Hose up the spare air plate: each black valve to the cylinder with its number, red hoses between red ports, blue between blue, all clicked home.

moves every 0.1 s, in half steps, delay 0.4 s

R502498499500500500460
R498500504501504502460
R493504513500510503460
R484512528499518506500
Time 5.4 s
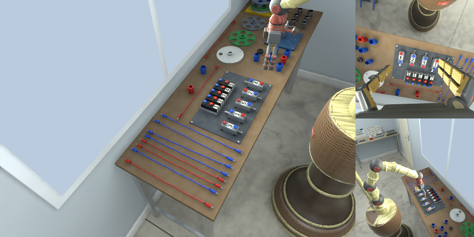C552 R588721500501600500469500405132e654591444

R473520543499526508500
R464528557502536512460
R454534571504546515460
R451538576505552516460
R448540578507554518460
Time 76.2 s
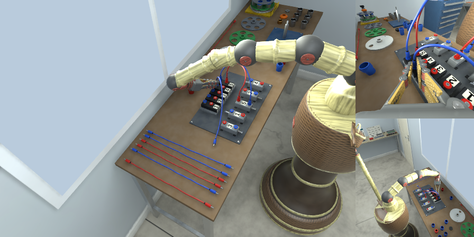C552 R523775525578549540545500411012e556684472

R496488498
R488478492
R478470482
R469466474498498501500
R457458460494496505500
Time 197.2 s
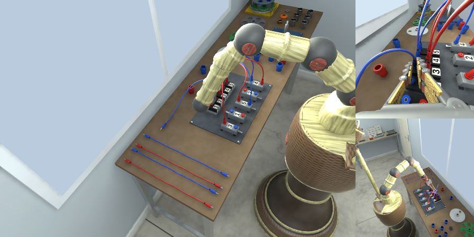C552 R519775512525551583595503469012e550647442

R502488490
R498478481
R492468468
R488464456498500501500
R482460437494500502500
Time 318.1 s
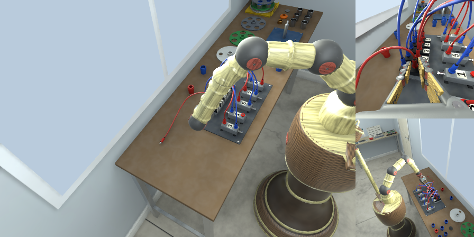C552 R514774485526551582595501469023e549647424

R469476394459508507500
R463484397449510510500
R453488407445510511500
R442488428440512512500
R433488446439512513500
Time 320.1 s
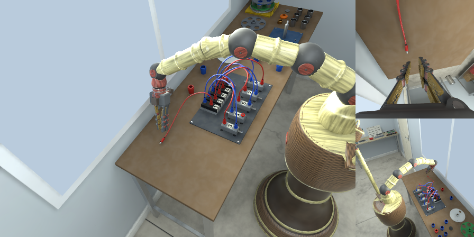C552 R448768447492586449584478450023e544661452

hold
hold
hold
hold
hold
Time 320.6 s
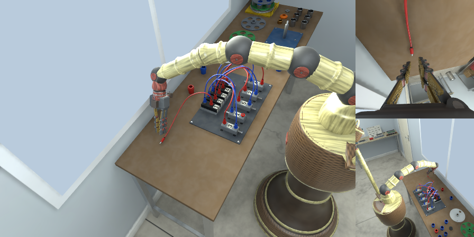C552 R448774448489585448583479449023e543665453

R506512501
R507528499
R509546498
R507552499
R507548499
R506536501
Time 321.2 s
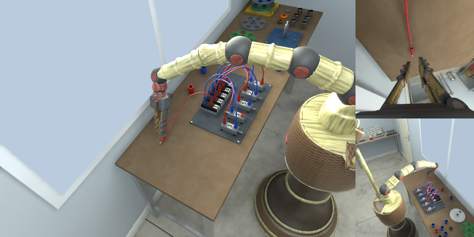C552 R448776448489585448583479449023e543665453

R503520500
R506514501
R503504500
hold
hold
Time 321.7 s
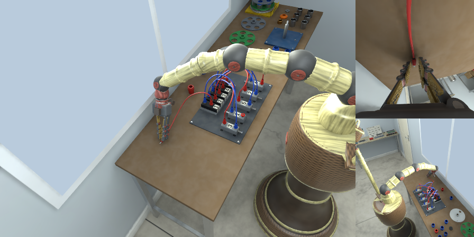C552 R449789447489585448583479449023e542675453

hold
hold
R506500501500500500477
hold
hold
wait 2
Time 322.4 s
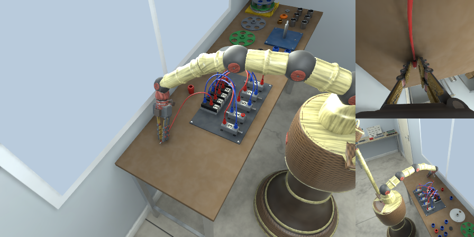C552 R448790448489585448583480449023e542675453

hold
hold
hold
hold
hold
hold
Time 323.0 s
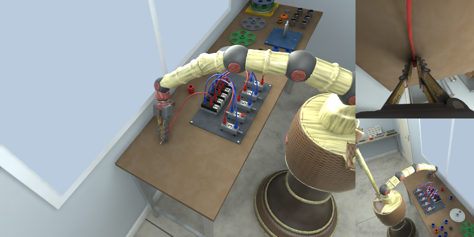C552 R449790447489585448583479449013e542676453

hold
R503494500
R503486500
R506470501
R508450501500498500500
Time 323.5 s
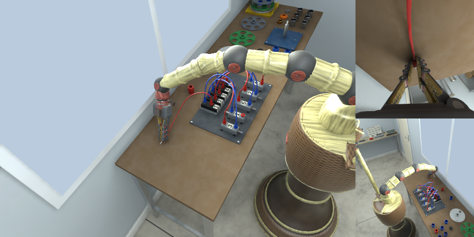C552 R449790447489585448583479449012e541676453

R518426503502496499500
R534408504504494499500
R551394505507490497500
R568388507509486495500
R574386509512486496500
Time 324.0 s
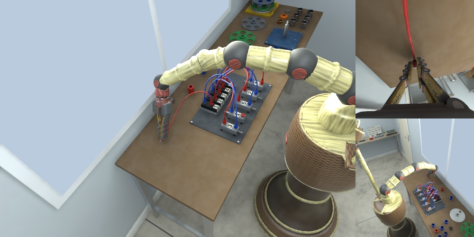C552 R449783448489585448584480449012e543670453

R576386508512486496500
R576386508513484494500
R576388508513484494500
R577388510512484496500
R580388510512484496500
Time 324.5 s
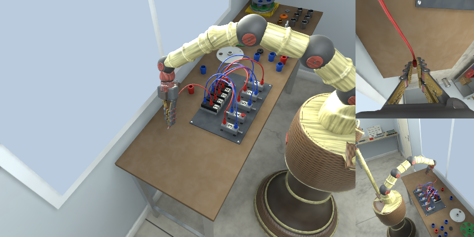C552 R464756449495589455588483455012e553643450

R587394509516482495500
R594402509521478494500
R606420510527472496500
R618444510536466497500
R626474509542462497500
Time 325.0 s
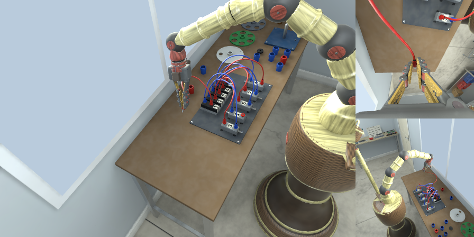C552 R487725451503594467593485467012e574612442

R626504509546462499500
R620528511545462502500e579458454
R611540510545464505500
R604544511542466507500
R601546511539468510500
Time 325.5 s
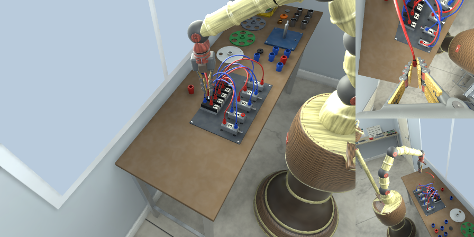C552 R513713452509600497599491489012e595597431

R598542510537470511500
R596540510536472512500
R587546509534474514500
R576558508533478515500
R555574504531484516500
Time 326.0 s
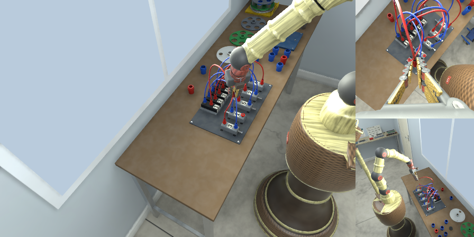C552 R541725454497593535598496518012e618588421

R532592502531490516500
R513598503530494515500
R502592509528496513500e396594473
R495578517526498513500
R493566523523500510500
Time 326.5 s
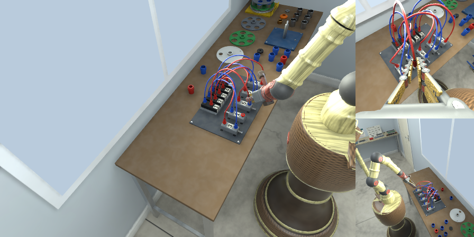C552 R560741456477577560593500536012e629595417

R493548526520500509500
R496536527515500509500
R496524521511500507500
R497516515508500504500
R498508510
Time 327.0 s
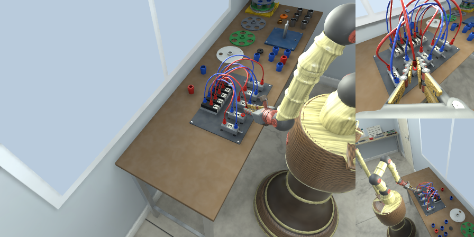C552 R559763459470558576593499537012e606619411

hold
hold
R504498502
hold
hold
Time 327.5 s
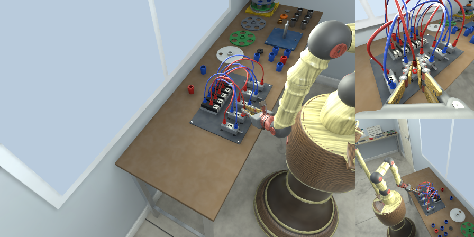C552 R558768463467550580593500538012e597630410

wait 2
R503506497498500501500
R502516493497500503500
R502516496
R500512503497500500500
R499508506
R501506507
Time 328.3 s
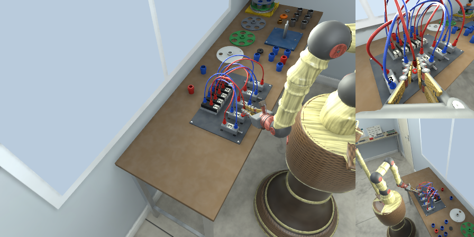C552 R558769463467551580593500538012e597631410

R503508503
R503512500
R504516499
R506516501496500498500
R507520502493500495500
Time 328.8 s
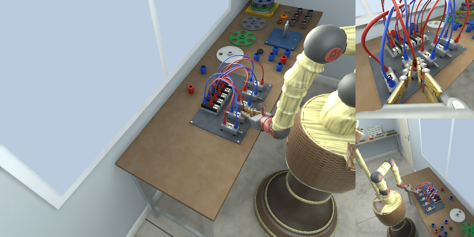C552 R558773463467552579593501538012e595634410

R511528504489500493500
R511532504
R512528506491500492500
R512528506
R509526505489500493500
